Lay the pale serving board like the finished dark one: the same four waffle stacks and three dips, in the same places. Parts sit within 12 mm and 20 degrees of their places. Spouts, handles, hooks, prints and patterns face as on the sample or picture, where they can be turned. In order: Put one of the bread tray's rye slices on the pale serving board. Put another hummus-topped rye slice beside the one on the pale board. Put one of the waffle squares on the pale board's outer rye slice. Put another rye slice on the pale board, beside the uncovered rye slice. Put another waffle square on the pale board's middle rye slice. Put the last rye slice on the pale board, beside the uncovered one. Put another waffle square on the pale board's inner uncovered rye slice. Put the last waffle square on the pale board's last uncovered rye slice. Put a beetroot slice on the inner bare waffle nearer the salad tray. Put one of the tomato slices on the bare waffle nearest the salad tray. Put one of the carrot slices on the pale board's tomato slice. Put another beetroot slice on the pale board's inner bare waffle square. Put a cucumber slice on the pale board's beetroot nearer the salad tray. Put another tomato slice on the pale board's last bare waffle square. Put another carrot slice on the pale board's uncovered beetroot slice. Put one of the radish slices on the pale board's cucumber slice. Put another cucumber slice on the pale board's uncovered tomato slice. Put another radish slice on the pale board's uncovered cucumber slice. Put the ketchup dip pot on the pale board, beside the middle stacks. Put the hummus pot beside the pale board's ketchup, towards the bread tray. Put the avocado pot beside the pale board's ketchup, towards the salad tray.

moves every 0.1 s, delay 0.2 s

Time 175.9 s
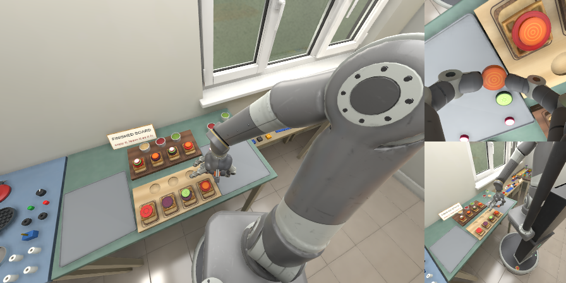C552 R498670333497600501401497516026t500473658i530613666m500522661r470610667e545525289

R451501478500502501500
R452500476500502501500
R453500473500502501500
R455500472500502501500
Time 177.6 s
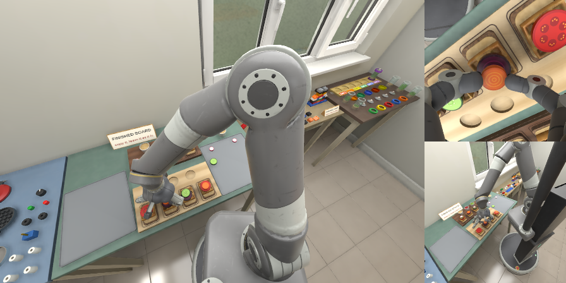C552 R448674305496600501403496525026t500473658i530613666m500522661r470610667e518532301

R500508500
hold
R501501500
hold
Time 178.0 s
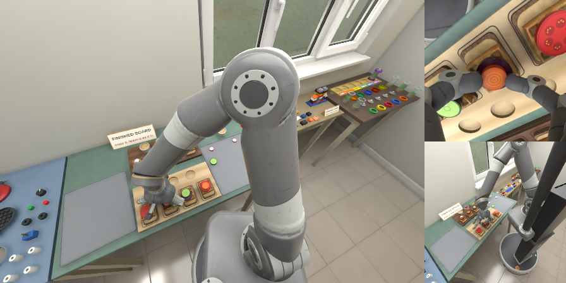C552 R448677305497600501403496525026t500473658i530613666m500522661r470610667e516533303

hold
Rm500497498
R500499500t500501500m500499499
Rt500499500m500501500
Rt500498500m500502500
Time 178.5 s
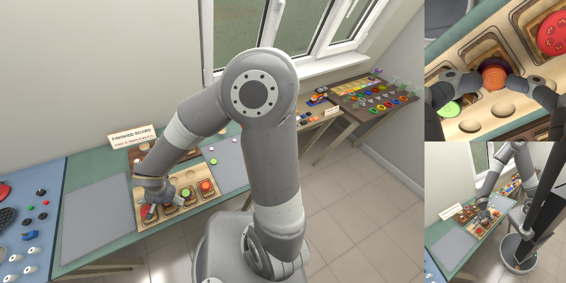C552 R448677305496600501403496525026t500473658i530613666m500522661r470610667e516533302

Rt500496500m500503500
Rt500496500i500502498m500506500r500503498
Rt500498500i500506495r500508494
Ri500509493r500510493
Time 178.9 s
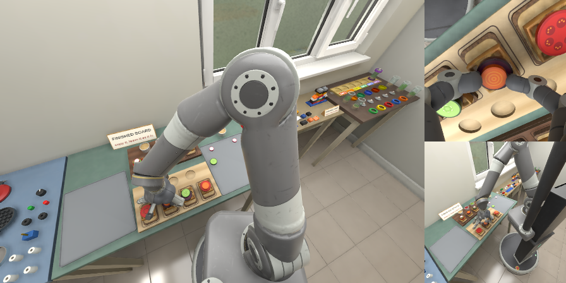C552 R448677305496600501403496525031t500471658i530613666m500524660r470610667e516533302

Ri500509493m500501500r500510493
R500495500i500506495r500508495
R501490500
R508486508i500501499r500502498
